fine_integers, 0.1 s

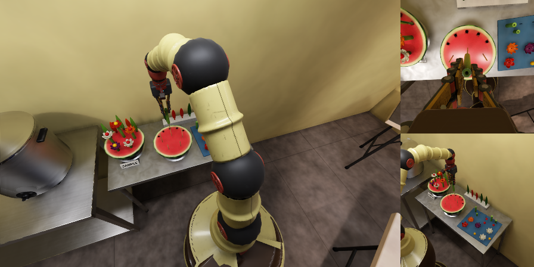R 650 -86 342, 1 1 -100, -34 -94 -1, 15. Camera 38 146 982, 47 -36 -80, -60 -80 0
64994,-8587,34233,-30850,5477,-154,1451

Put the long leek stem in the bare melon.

64883,-8515,31882,-30855,5474,-166,41
